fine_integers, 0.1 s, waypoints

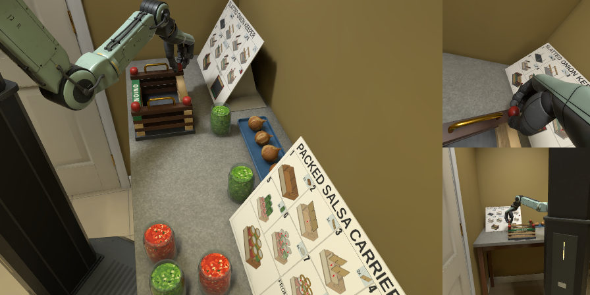R 114 604 135, -2 0 -100, 10 100 0, 18, tips 18 38 148, 31 76 149, 8 74 149, -14 52 67. Base. Camera 674 -304 711, -28 68 -68, 91 40 2
11437,60431,13537,-1544,-31225,57,1777,1829,3807,14823,3137,7552,14908,835,7436,14905,-1369,5187,6726,0,0,0

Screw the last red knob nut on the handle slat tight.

11498,60602,13535,-4066,-31066,-89,389,1974,4405,14673,3086,7351,14859,784,7189,14807,-1367,5183,6710,15,0,-6
